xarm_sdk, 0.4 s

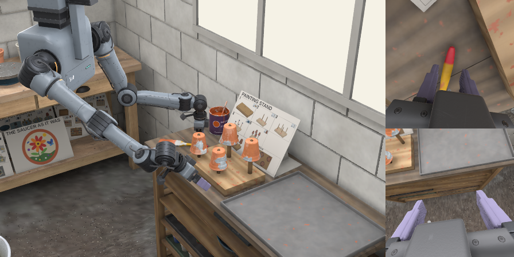R 735 -298 1178, 38 52 -76, 80 -59 0, 94. L 475 442 900, 0 1 -100, 18 -98 -1, 40. Base. Camera 1303 -1848 2300, -31 82 -48, 94 35 -1
right.set_servo_cartesian([734.8, -297.7, 1177.6, 179.9, -40.2, 53.6])
right.set_gripper_position(850)
left.set_servo_cartesian([475.0, 441.6, 900.0, -179.6, -0.1, 10.1])
left.set_gripper_position(363)
base.move(0.0, 0.0, 0.0)

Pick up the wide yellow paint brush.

right.set_servo_cartesian([734.5, -297.6, 1177.3, 179.9, -40.2, 53.6])
left.set_servo_cartesian([452.7, 442.5, 915.8, -179.9, -0.3, 9.3])
left.set_gripper_position(452)
base.move(0.0, -0.1, 0.0)
